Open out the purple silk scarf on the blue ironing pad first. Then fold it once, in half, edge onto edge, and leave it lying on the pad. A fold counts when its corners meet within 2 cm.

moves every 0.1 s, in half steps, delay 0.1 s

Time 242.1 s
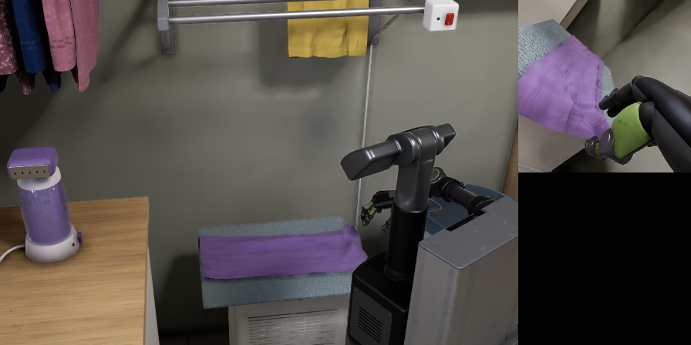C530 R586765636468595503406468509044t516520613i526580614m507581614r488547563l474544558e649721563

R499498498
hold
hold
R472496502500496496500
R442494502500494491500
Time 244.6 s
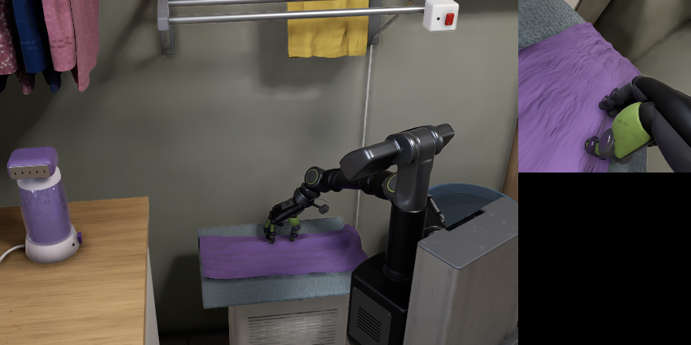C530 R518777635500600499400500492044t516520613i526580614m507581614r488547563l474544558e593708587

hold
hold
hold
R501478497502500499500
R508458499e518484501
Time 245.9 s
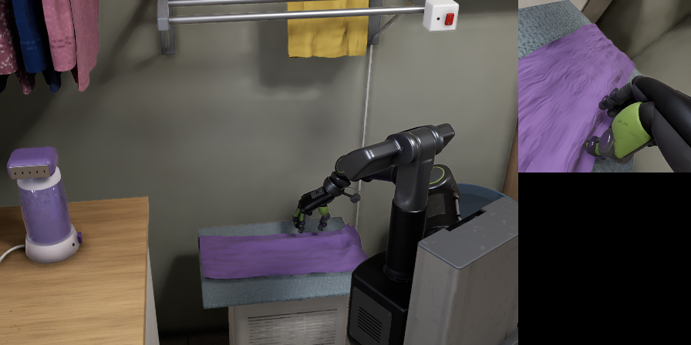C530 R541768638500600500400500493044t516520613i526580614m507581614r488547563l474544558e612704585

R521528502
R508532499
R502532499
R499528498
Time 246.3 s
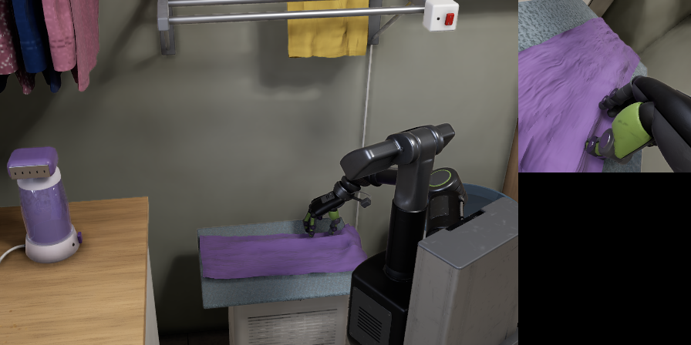C530 R547774638500600500400500492044t516520613i526580614m507581614r488547563l474544558e615706585

R497516499
R499506498
hold
hold
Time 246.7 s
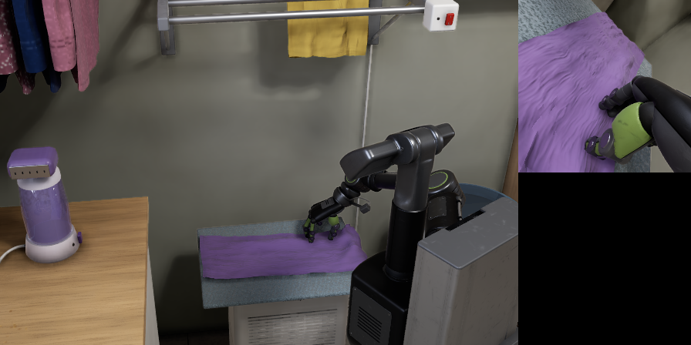C530 R547778639500600500400500492044t516520613i526580614m507581614r488547563l474544558e614707585

R501478497
R504460498500502500500
R515444495500504504500
R533444492500504511500
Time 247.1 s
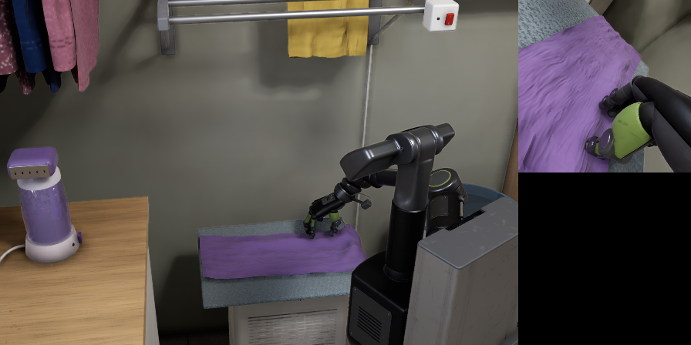C530 R547773639500600500400500493044t516520613i526580614m507581614r488547563l474544558e616706585

R560458488500504520500
R580476484499506527500
R588490480499506531500
R587494478499506531500
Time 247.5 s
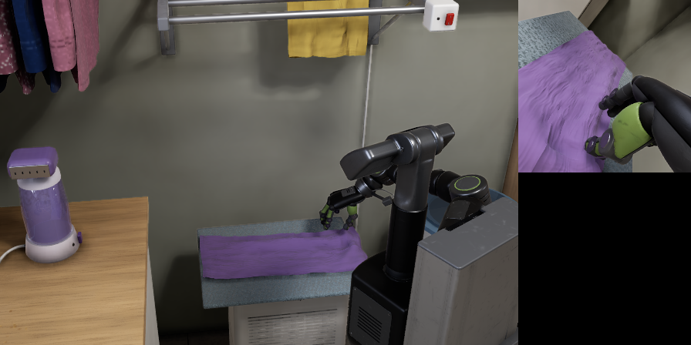C530 R560766636485599500401485497044t516520613i526580614m507581614r488547563l474544558e630707579

R585494479499506531500
R581496481498506529500
R563506485499504522500
R542518490498502514500
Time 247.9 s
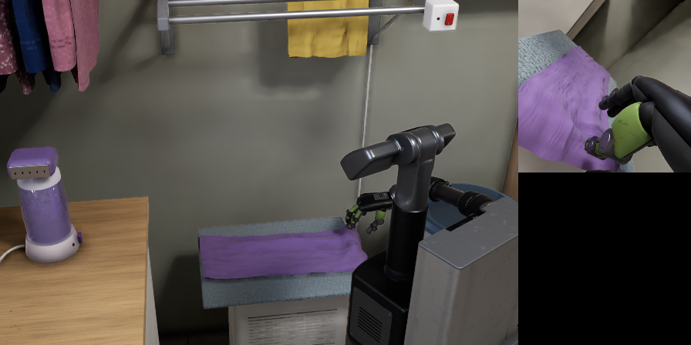C530 R576765632464593501407464501044t516520613i526580614m507581614r488547563l474544558e645718567

R520528495499500507500
R506530499
R500520500
hold
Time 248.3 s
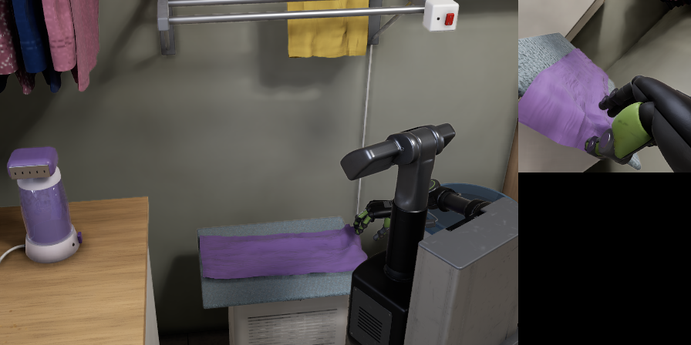C530 R580770632459591501409459502044t516520613i526580614m507581614r488547563l474544558e647720565

hold
hold
R491508500500504500500t500494500i500506499m500505500
R485520500499508503500t500493500i500507499m500506500
R481526502500510504500
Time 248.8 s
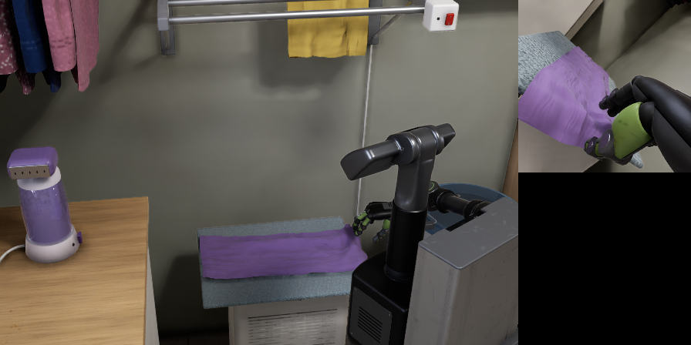C530 R579772632459591502409459503048t516518613i526581614m507583614r488547563l474544558e647720565

R484526503500510504500
R487526501
R493528499501502502500
R497528499
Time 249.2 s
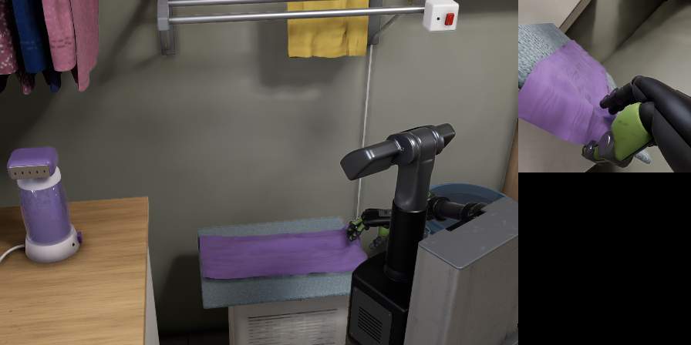C530 R576777632457590503410457508055t516514613i525583614m507586614r488547563l474544558e646719567

R500524500
R502516499
hold
hold
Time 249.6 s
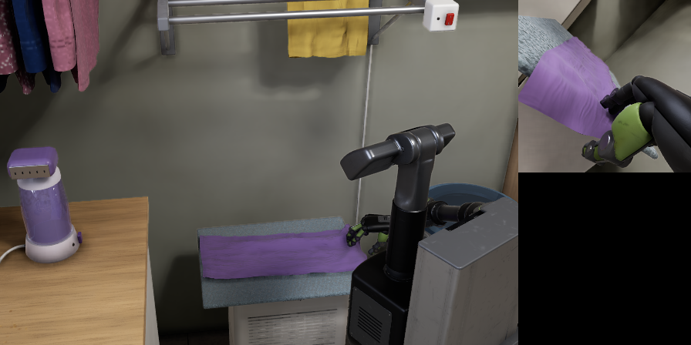C530 R576782633456590504410456508055t516514613i525583614m507586614r488547563l474544558e644718569

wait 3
R497496497
hold
R497498499
hold
hold
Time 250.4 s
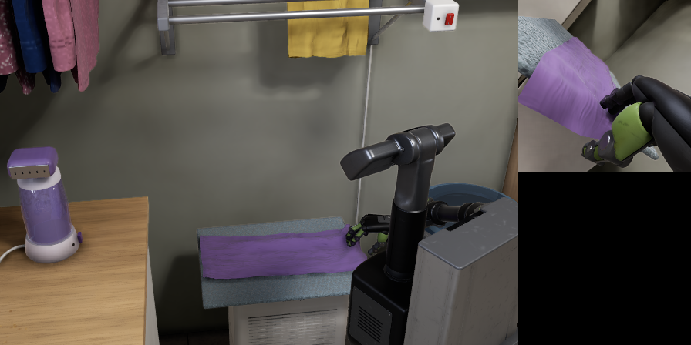C530 R576782632456590504410456508055t516514613i525583614m507586614r488547563l474544558e644718569

R499498498
R497498499t500496500i500507499m500504500
R496498500t500491500i500512498m500510500
R496498500t500486500i500516496m500514500
R496498500t500488500m500512500
